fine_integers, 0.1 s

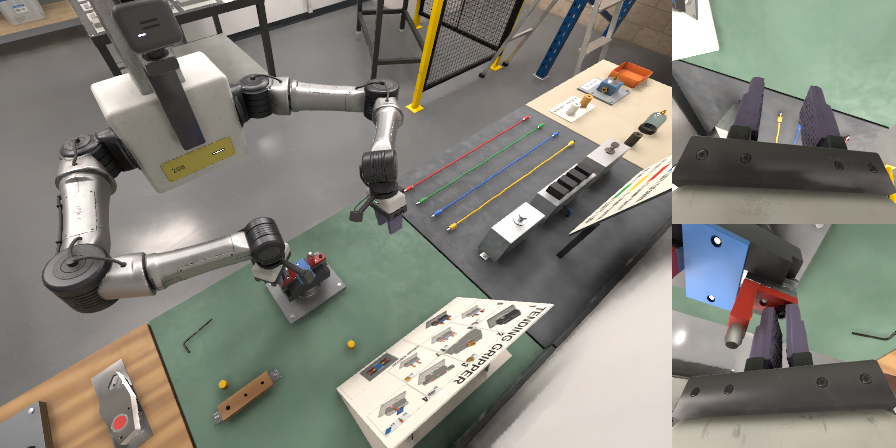R 505 3 131, 0 0 -100, 58 -82 0, 9. L 580 311 196, 32 4 -95, -94 8 -32, 38. Base. Camera 893 -89 868, -47 34 -81, 59 81 0
50530,309,13069,29925,9520,30,868,57979,31105,19606,-19469,20916,-2781,3758,0,0,0

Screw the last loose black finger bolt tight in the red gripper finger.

50328,949,13069,31351,1724,24,2368,57982,31100,19612,-19469,20917,-2780,3758,0,15,3
